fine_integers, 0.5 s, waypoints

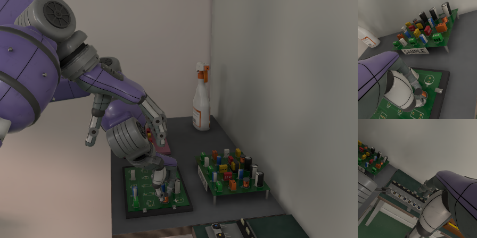R 459 -238 285, 0 0 -100, 100 0 0, 96, tips 15 -12 123, 21 106 124, 4 106 125, -13 107 122. L 546 -42 33, 1 1 -100, -69 -72 -1, 4, tips 16 -34 124, 16 -60 125, 7 -45 63, -10 -43 55. Base. Camera 467 -822 546, 14 92 -37, 99 -15 -1
45868,-23802,28473,-22216,-22213,-5,9600,1494,-1202,12307,2111,10564,12424,395,10632,12533,-1255,10667,12163,54563,-4249,3326,-29088,11618,-94,374,1563,-3354,12399,1621,-5962,12515,679,-4492,6264,-1010,-4290,5544,0,0,0

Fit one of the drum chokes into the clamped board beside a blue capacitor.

45868,-23799,28474,-22215,-22213,-5,9600,1492,-1200,12307,2112,10562,12425,393,10631,12533,-1256,10666,12164,54575,-4265,3315,-29096,11619,-112,544,1540,-3293,12380,1612,-6109,12538,676,-4493,6254,-1006,-4210,5623,-13,-7,1
